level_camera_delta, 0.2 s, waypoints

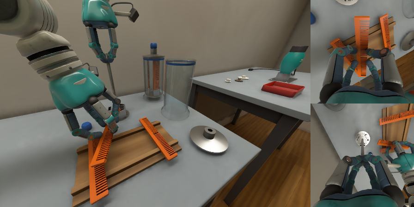R -142 26 336, -1 100 0, -47 0 -88, 4, tips 0 -7 123, 8 0 123, 0 10 123, -9 0 123. L -110 158 187, 30 95 9, 58 -26 78, 31, tips 0 20 122, 24 0 122, 0 -24 122, -23 0 122. Base. Head -18 28. Camera 231, 0 47 88, 100 0 0

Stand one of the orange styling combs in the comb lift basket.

R500503500500501499496t500517488i477500484m500476483r523500484 L473496505515521481485t500487493i479500489m500522489r522500488 B500500500
